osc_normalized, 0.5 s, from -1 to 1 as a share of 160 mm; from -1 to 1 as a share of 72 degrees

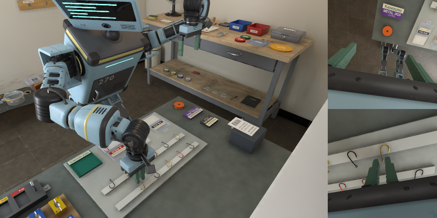R 648 -292 35, 0 1 -100, 0 -100 -1, 14. L 429 228 317, 0 0 -100, 0 -100 0, 110. Base. Camera 1045 -602 687, -56 60 -57, 72 69 2

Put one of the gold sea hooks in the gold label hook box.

[-0.002, 0.003, -0.061, 0.000, 0.000, 0.000, 1.00, 0.000, 0.000, 0.000, 0.000, 0.000, 0.000, -1.00, 0.000, 0.000, 0.000]
